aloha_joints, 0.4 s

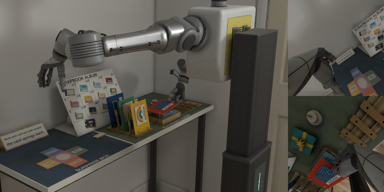R joints 15 51 -21 82 89 -78 96, 537 -377 81, 0 95 -31, -2 -31 -95, 0, tips 18 45 134, 26 56 136, 8 57 135, -11 47 60. L joints 26 87 -36 126 51 -58 57, 574 419 339, 0 0 -100, -100 0 0, 104, tips 9 10 133, 25 -112 135, 6 -113 135, -11 -113 131. Torso joints 889. Base. Camera -681 1415 766, 59 -75 -29, -79 -62 0
[0.454, 1.514, -0.633, 2.206, 0.890, -1.008, 0.995, 1.00, 0.009, 0.010, 0.133, 0.025, -0.112, 0.135, 0.006, -0.113, 0.135, -0.011, -0.113, 0.131, 0.263, 0.886, -0.363, 1.433, 1.545, -1.369, 1.674, 0.00, 0.018, 0.045, 0.134, 0.026, 0.056, 0.136, 0.008, 0.057, 0.135, -0.011, 0.047, 0.060, 0.889, 0.000, 0.000, 0.000]

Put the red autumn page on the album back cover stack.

[0.454, 1.514, -0.633, 2.206, 0.890, -1.008, 0.995, 1.00, 0.009, 0.010, 0.133, 0.025, -0.112, 0.135, 0.006, -0.113, 0.135, -0.011, -0.113, 0.131, 0.265, 0.873, -0.378, 1.421, 1.517, -1.353, 1.671, 0.00, 0.018, 0.044, 0.134, 0.026, 0.057, 0.136, 0.008, 0.058, 0.135, -0.011, 0.047, 0.060, 0.889, 0.000, 0.000, 0.000]
